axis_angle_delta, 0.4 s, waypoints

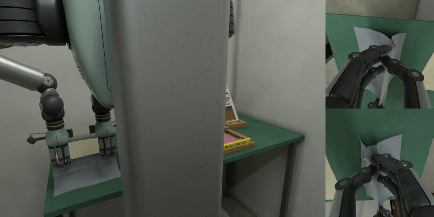R 382 57 92, 1 0 -100, -100 1 -1, 0, tips 0 -13 143, 23 -6 143, 0 4 147, -23 -5 144. L 385 228 91, 1 0 -100, 100 -2 1, 0, tips 0 12 143, 23 7 143, 0 -4 148, -23 5 144. Base. Camera -436 169 490, 88 -40 -26, -43 -90 -3

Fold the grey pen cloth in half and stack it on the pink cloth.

right position: 0.0 -0.9 4.7; rotation: -0.09 -1.00 0.00 2.3; thumb: 0.0 1.0 -0.4; index: 0.0 0.0 0.0; middle: 0.0 -1.1 -0.5; ring: 0.0 -0.2 -0.1
left position: 0.0 -0.7 4.8; rotation: 0.01 -1.00 -0.03 2.2; gripper: 0.0; thumb: 0.0 -0.9 -0.3; index: 0.0 -0.1 0.0; middle: 0.0 1.0 -0.5; ring: 0.0 0.2 -0.1
base: 0.0 0.0 0.0
